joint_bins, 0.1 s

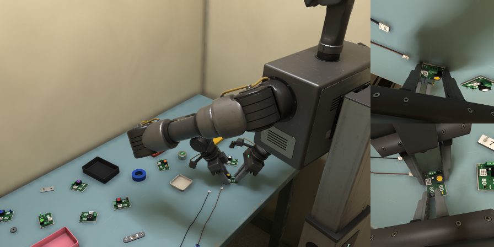R joints 14 12 -79 119 -5 -85 39, 265 72 29, 32 38 -87, 76 -66 -1, 13. L joints 57 32 -94 111 -61 -8 29, 302 100 15, -33 -38 -87, 76 -65 0, 44. Torso joints 813. Base. Camera -436 889 954, 66 -52 -54, -61 -79 1

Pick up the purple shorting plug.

129 128 127 128 128 128 129 0 128 128 128 128 128 128 128 78 128 128 128 128
